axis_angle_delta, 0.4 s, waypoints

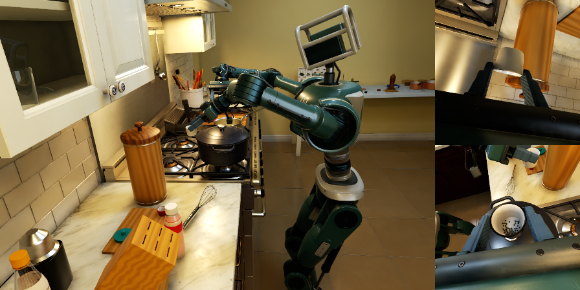R 486 -130 1234, -1 82 -57, 100 3 1, 57. L 562 80 1191, 81 12 -58, -15 99 -1, 46. Base. Camera 228 1177 1565, 19 -91 -38, -98 -18 -6

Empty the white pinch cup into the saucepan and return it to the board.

right position: 0.0 0.1 0.0; rotation: -0.94 0.18 0.30 0.1; gripper: 5.2
left position: 0.0 0.1 0.0; rotation: -0.93 -0.10 -0.36 0.1; gripper: 4.1
base: -0.3 -1.5 -2.1
